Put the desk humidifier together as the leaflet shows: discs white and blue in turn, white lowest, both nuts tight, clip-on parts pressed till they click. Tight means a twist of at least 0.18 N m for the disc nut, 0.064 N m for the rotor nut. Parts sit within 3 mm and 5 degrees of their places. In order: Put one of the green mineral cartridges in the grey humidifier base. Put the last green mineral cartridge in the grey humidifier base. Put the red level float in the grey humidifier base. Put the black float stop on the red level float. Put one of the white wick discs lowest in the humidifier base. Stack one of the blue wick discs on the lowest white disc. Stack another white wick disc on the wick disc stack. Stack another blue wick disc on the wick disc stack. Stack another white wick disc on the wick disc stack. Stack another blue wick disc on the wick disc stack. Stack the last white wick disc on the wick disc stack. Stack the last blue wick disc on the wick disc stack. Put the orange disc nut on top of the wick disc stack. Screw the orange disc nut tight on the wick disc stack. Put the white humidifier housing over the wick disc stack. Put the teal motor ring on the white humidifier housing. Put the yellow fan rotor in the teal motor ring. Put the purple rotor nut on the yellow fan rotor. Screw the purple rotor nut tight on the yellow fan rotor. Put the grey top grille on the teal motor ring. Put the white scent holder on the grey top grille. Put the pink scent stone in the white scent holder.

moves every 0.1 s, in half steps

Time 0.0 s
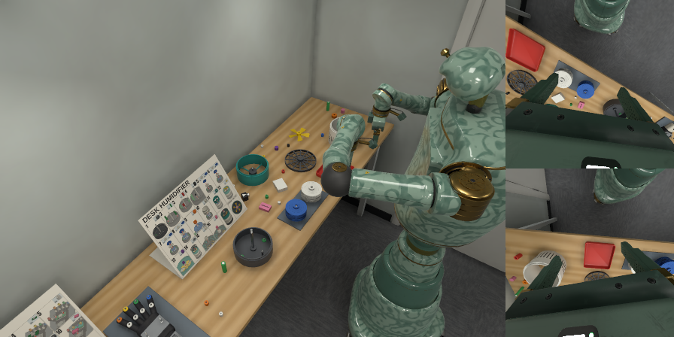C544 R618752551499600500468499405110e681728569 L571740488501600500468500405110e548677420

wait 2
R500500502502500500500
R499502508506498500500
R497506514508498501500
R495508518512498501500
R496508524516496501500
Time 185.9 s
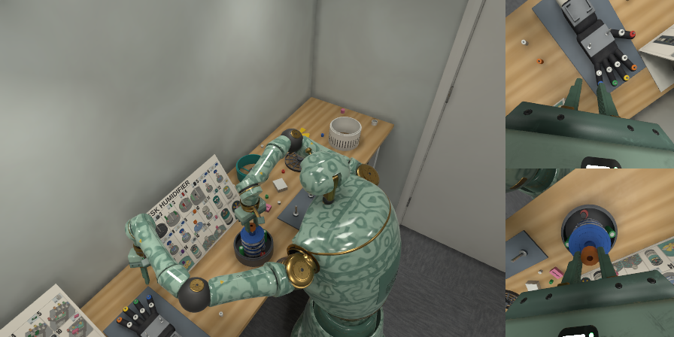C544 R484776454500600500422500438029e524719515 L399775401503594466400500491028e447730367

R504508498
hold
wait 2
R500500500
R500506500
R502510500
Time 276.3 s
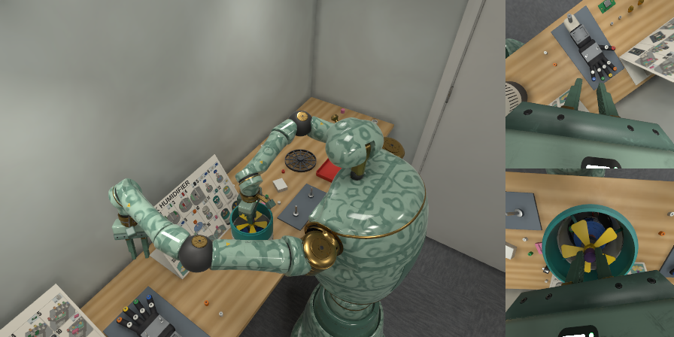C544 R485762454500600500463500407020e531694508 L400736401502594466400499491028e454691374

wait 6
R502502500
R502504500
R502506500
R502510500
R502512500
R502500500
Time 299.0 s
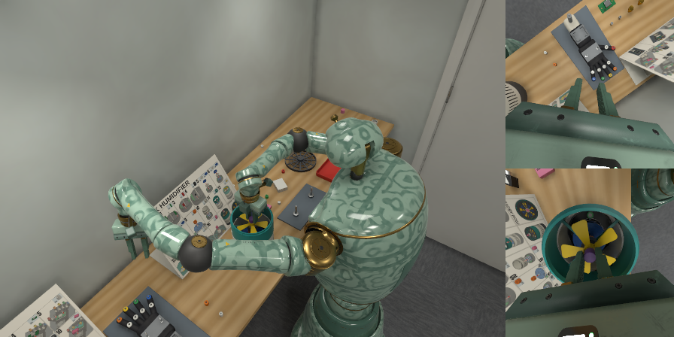C544 R485762454500600501574501432021e529715510 L399736401502594466400499491028e454691374

R502504500498570500500
hold
R502504500500504500500
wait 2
R500500500500500500500
hold
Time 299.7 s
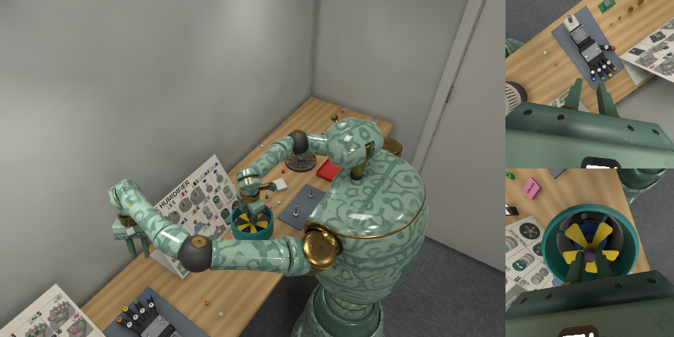C544 R485762454500600501557500418021e529718510 L399736401502594466400499491028e454691374

hold
hold
R502500500500500500514
R502500500500500500509
hold
hold
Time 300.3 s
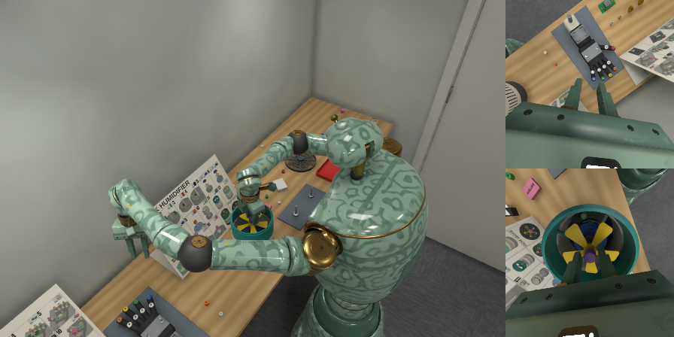C544 R485762454500600501557500418030e529718510 L399736401502594466400499491028e454691374

R500498500500496500500
R500498500500458500500
R502500500500412500500
R502500500502388500500
R500500500502382498500
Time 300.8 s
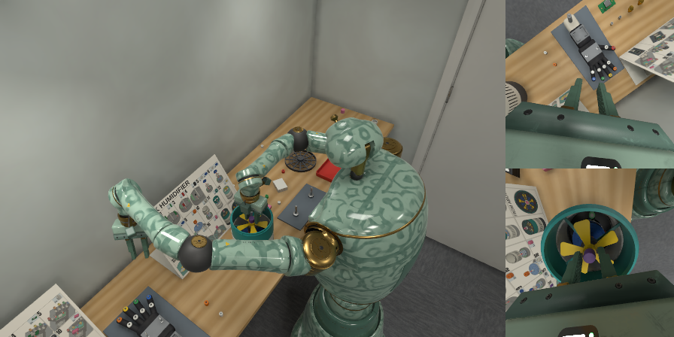C544 R485762454500600501591501459030e530714511 L399736401502594466400499491028e454691374

R500498500502382498500
R500498500500382500500
R500498500500380500500
R502498500500382500500e500484500
R502498500502382498500
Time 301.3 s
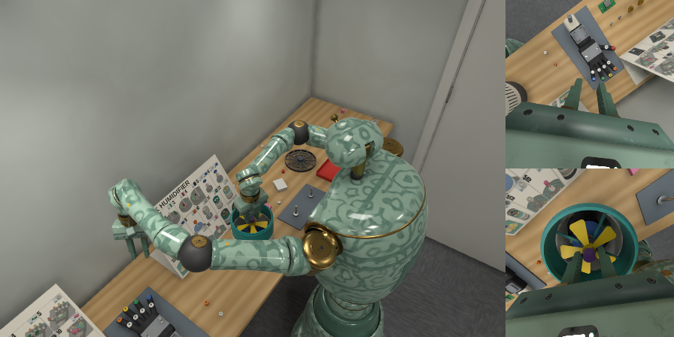C544 R485762454499600500578501563030e530707511 L399736401502594466400499491028e454690374

R500500500502382500500
R500500500500380500500
R500498500500382500500
R500498500502380500500
R502498500502382500500
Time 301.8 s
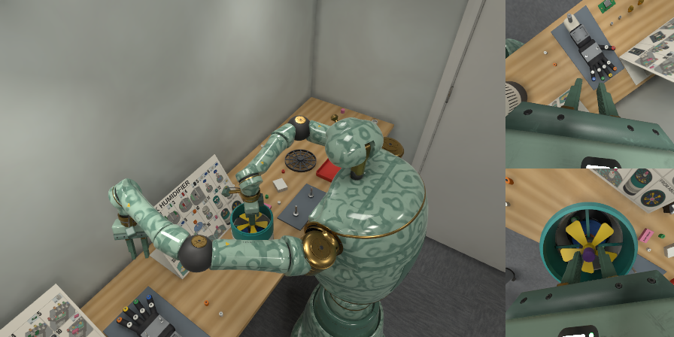C544 R485762454499600500490500599030e530701511 L399736401502594466400499491028e454690374

R502498500502382498500e500490496
R500498500500380498500
R502500500500382498500
R502498500502382500500
R502498498502382500500
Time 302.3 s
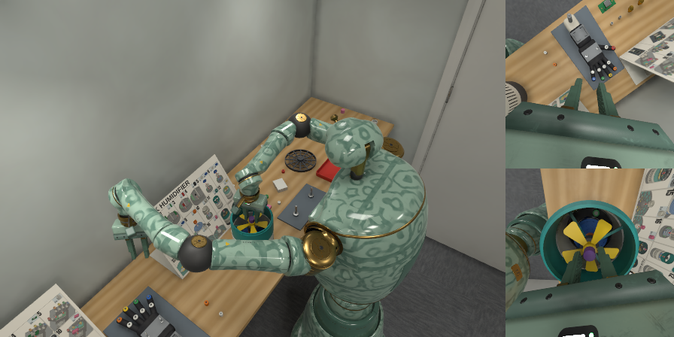C544 R485762454500600500403500525030e531697510 L399736401502594466400499491028e454691374

R500498500500380498500
R500498500502382498500
R500498500502384500500
R502500500500422500500
R502500500500468500500
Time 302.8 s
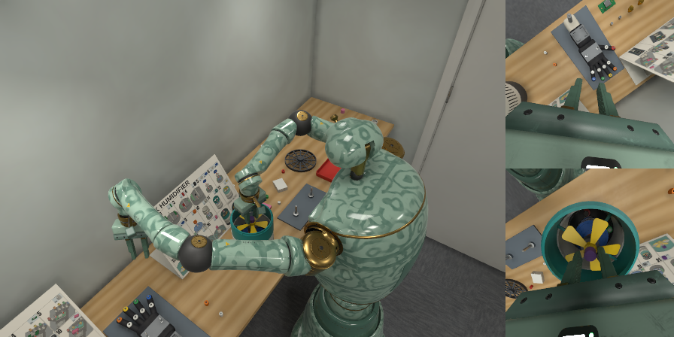C544 R485762454501600500424500435030e531693508 L399736401502594466400499491028e454691374

hold
hold
R502498498
R504498498500502500487
hold
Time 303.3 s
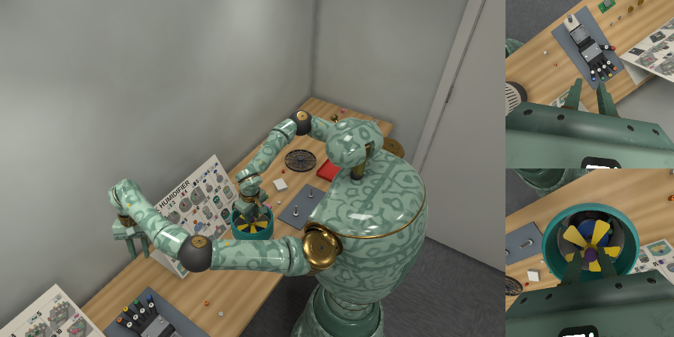C544 R485762454501600500428500431021e531693508 L399736401502594466400499491028e454691374

R502498500500500500500
R502500500
R502500500500508500500
R502502500498548500500e498514506
R502502500498592500500
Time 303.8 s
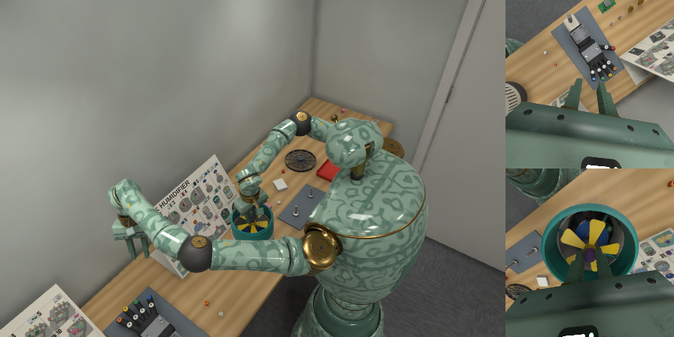C544 R485762454501600500414500450021e531694508 L399736401502594466400499491028e454691374

R502502500498614500500
R502502500498618502500
R504502500498618502500
R504502500498618500500
R504504500498618500500e498520506
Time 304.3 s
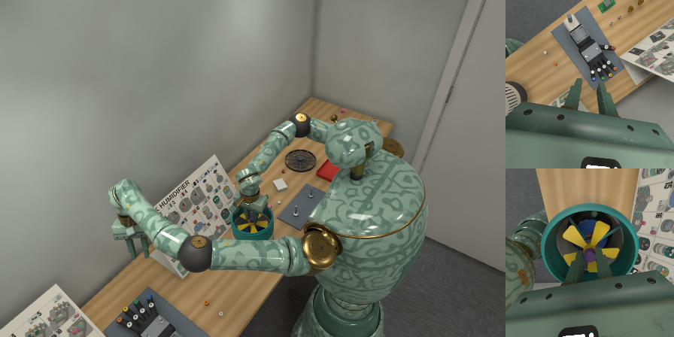C544 R485762454500600499415500553021e531697510 L399736401503594466400500491028e454691374

R504504500498618500500
R504504500500618500500
R504504500500618500500
R506504500498618500500e498526506
R506504500498618500500
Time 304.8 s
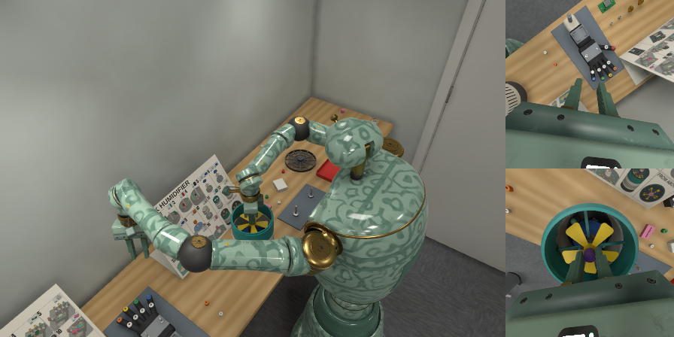C544 R485762454499600500508500600021e530702511 L399736401502594466400500491028e454691374

R506504500498620500500
R506504498498620500500
R506504498498618500500
R506504498498618500500
R504506498498618500500e498534500
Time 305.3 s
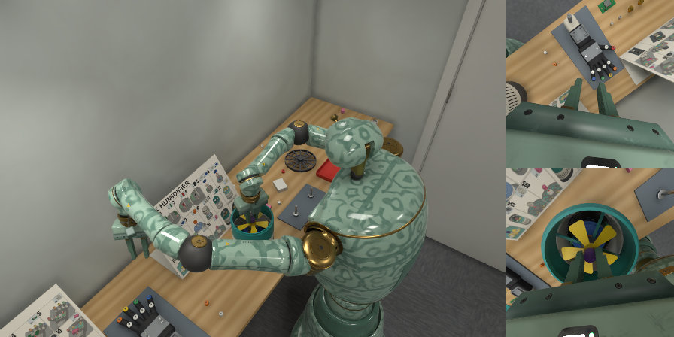C544 R485762454499600501592501539021e530707511 L399736401502594466400499491028e454691374

R504506498498618500500
R504506498498620500500
R506506498498618500500
R506504498498616500500
R506504498498610500500
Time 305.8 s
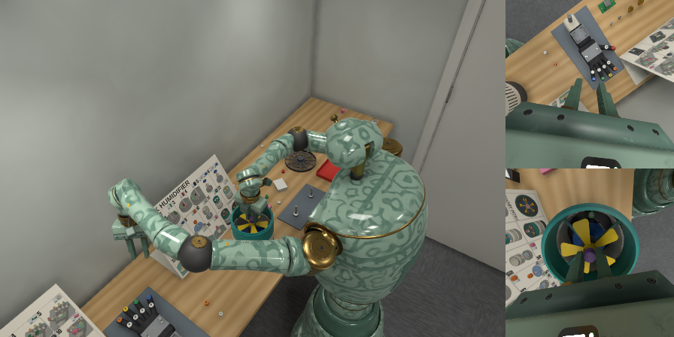C544 R485762454500600501577501436021e529714510 L399736401502594466400500491028e454691374

R504506498498570500500
hold
hold
R504504498500500498500
hold
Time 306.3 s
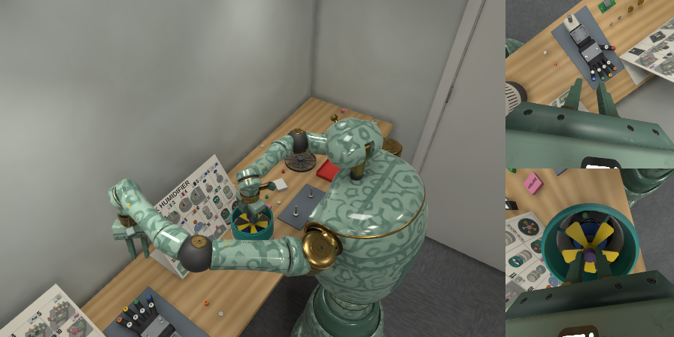C544 R485762454500600501562501422021e529716510 L399736401502594466400500491028e454691374

hold
R502498500500500500500
hold
hold
hold
R502498500500500500515
R502498500500500500509
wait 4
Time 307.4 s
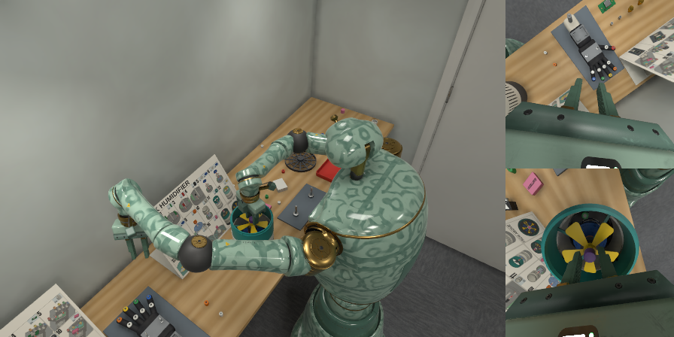C544 R485762454500600501562501422030e529716510 L399736401502594466400499491028e454691374

R500500500500496500500
R502502498500460500500
R504502498500414498500
R502500500502388498500
R500498500502384500500
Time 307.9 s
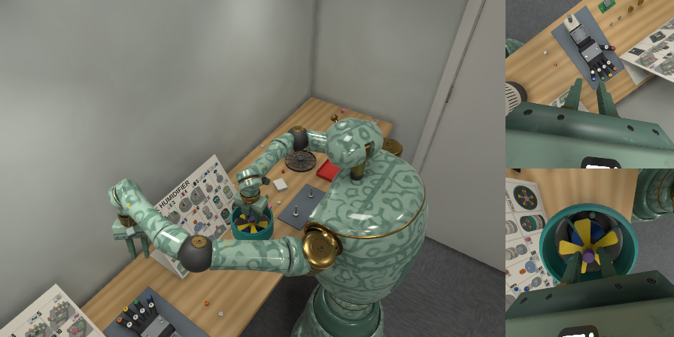C544 R485763454500600501593500464030e529712510 L399736401502594466400499491028e454691374

R500498500500382500500
R502498500500382500500
R502498500500382500500
R500498500502380498500e502482500
R500498500502382498500
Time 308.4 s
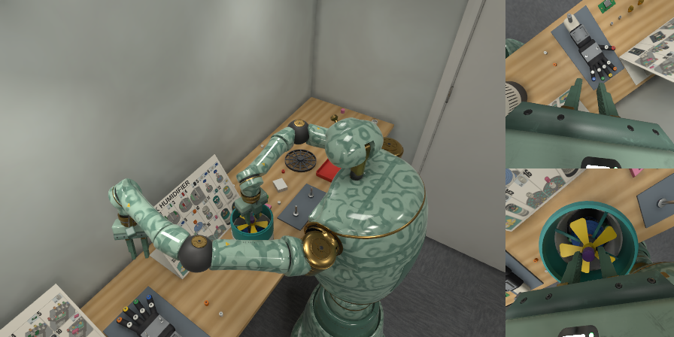C544 R485763454499600500575500566030e530706511 L399736401502594466400499491028e454691374

R500500500500382500500
R502498500500382500500
R502498500502382500500
R500498500502382500500
R500498500500382498500
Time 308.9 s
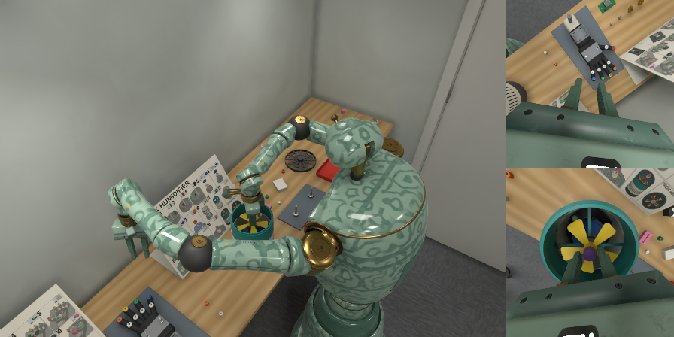C544 R485763454499600500474500597030e530700510 L399736401502594466400499491028e454691374

R500498500500382498500e500490496
R502500500502382500500
R502500500502382500500
R502498500500382498500
R502498500500384498500
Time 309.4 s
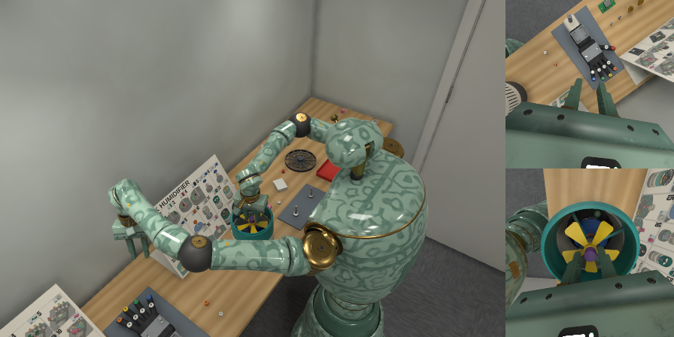C544 R485763454500600500405500531030e531696509 L399736401502594466400499491028e454691374

R502498500502384500500
R500498498502380500500
R502500498502384498500e500494494
R500500500500422500500
R500498500500468500500
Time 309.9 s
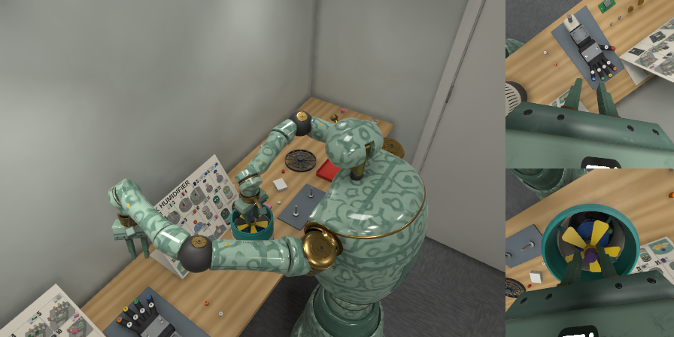C544 R485763454501600500428500430030e531694508 L399736401502594466400499491028e454691374

hold
R502498500
hold
hold
R500498500500500500487
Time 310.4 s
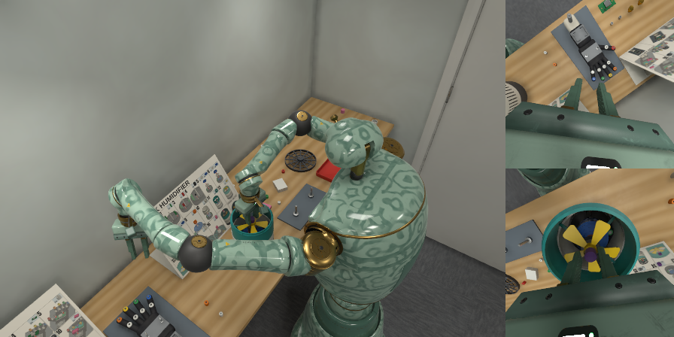C544 R485763454501600500430501428025e531694508 L399736401502594466400499491028e454691374

hold
hold
hold
R500498500500504500500
R500500500498540500500
R502500500498586502500
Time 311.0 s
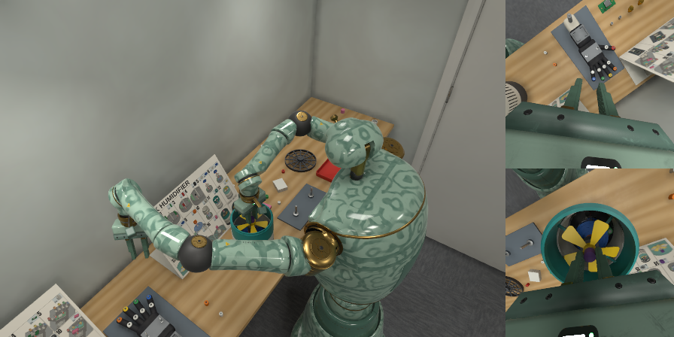C544 R485763454501600500427501431021e531694508 L399736401502594466400499491028e454691374

R502502500498610502500
R502502500498618502500
R502502500498620500500
R502502500498620500500e496520504
R502502500498618502500
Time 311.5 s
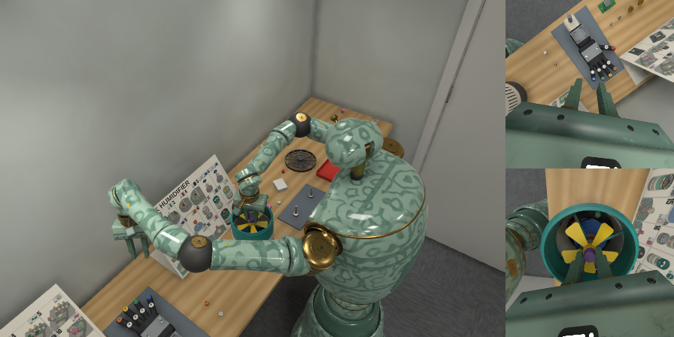C544 R485763454500600499407501538021e531697509 L399736401502594466400499491028e454691374

R504502500498618502500
R504502500500618500500
R504502500500618500500
R504502500498618500500
R504502500498618500500e496526502
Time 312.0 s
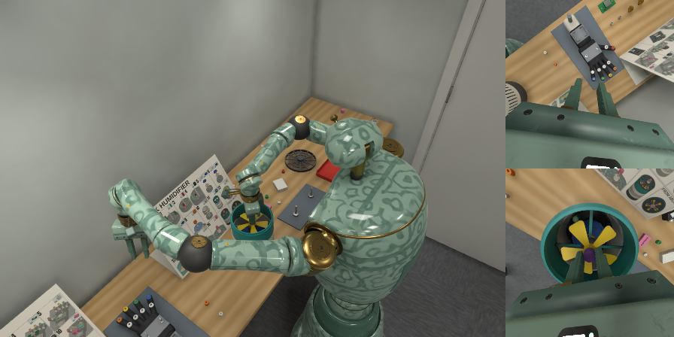C544 R485763454499600500492500600021e530701510 L399736401502594466400500491028e454691374

R504502500498618500500
R504502498498620500500
R504502498498618500500
R504502498498618500500
R504502498498616500500
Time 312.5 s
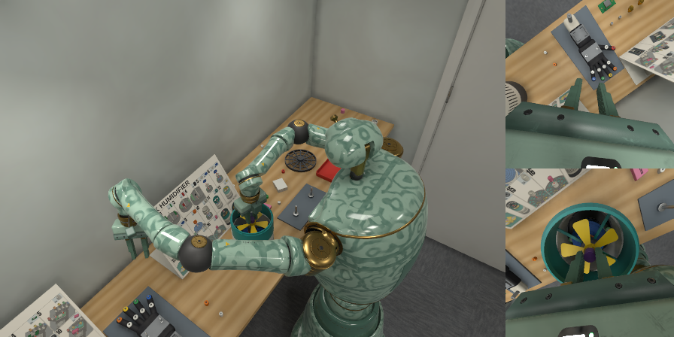C544 R485763454499600501579500561021e530706511 L399736401502594466400499491028e454691374

R504502498498618500500
R504502498498618500500e498534498
R504502498498618502500
R504504500498618502500
R504504500498616500500
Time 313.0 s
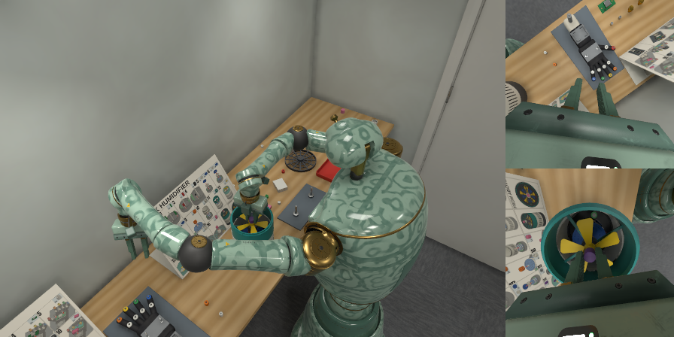C544 R485763454499600501585501447021e529713511 L399736401502594466400499491028e454691374

R504504500500578500500
R504502500500532498500
hold
hold
R502498500500500500500
hold
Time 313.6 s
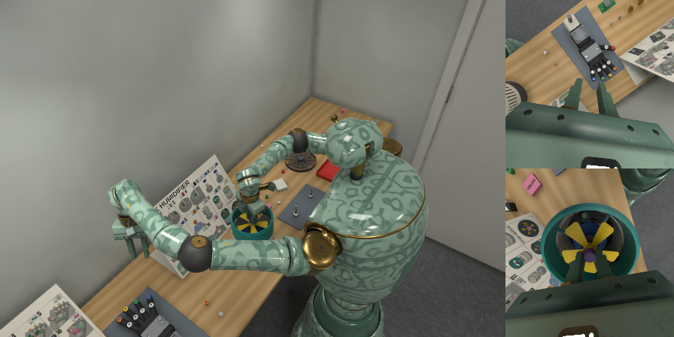C544 R485763454500600501561500421021e529716510 L399736401502594466400499491028e454691374

hold
hold
R502498500500500500514
R502498500500500500509
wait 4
R500500500500488500500
R502500500500444500500
